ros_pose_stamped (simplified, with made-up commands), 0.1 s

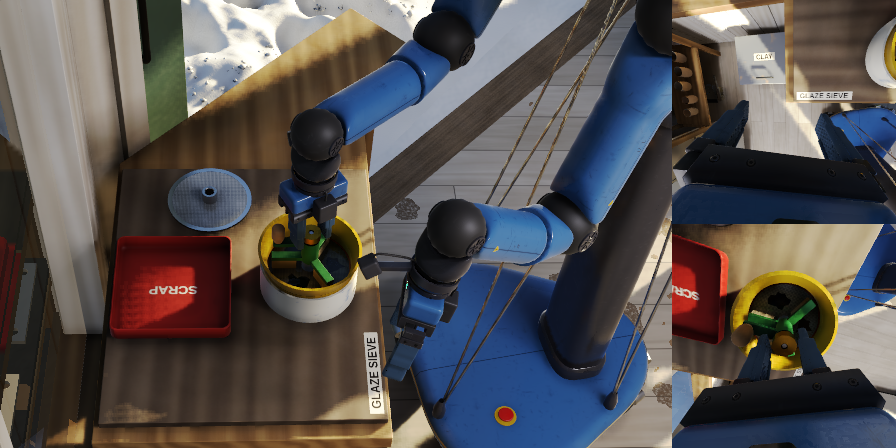R 541 140 146, 0 0 -100, -95 -30 0, 39. L 477 411 213, 27 11 -96, -37 -91 -21, 94. Camera 831 1218 1507, -19 -61 -77, -97 23 6
right_pose: {position: {x: 0.5406, y: 0.1403, z: 0.1464}, orientation: {x: 0.806, y: -0.591, z: 0.000, w: 0.002}}
right_gripper: {position: 0.0389}
left_pose: {position: {x: 0.4769, y: 0.4109, z: 0.2128}, orientation: {x: -0.969, y: 0.199, z: -0.125, w: 0.081}}
left_gripper: {position: 0.0940}

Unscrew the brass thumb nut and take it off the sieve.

right_pose: {position: {x: 0.5400, y: 0.1409, z: 0.1471}, orientation: {x: 0.646, y: -0.763, z: -0.001, w: 0.002}}
left_pose: {position: {x: 0.4768, y: 0.4108, z: 0.2129}, orientation: {x: -0.969, y: 0.199, z: -0.125, w: 0.081}}
